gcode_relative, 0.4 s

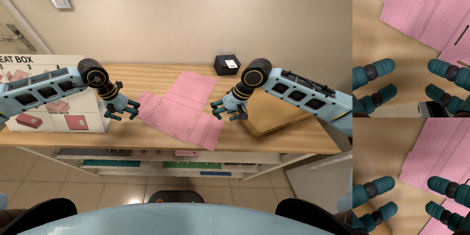R 439 -203 43, 0 13 -99, 0 99 13, 35, tips 19 -25 110, 19 25 110, -19 26 110, -19 -25 110. L 439 210 43, 0 -14 -99, 0 -99 14, 35, tips 19 25 110, 19 -25 110, -19 -25 110, -19 26 110. Base. Head 0 54. Camera 126 0 479, 58 0 -81, 0 -100 0

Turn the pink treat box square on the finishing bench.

T1 G91 G1 X4.2 Y18.1 Z-3.4 A-0.8 B0.0 C-3.5 S34.8
T2 G91 G1 X26.5 Y-13.3 Z-2.4 A0.8 B-1.9 C-3.0 S35.1
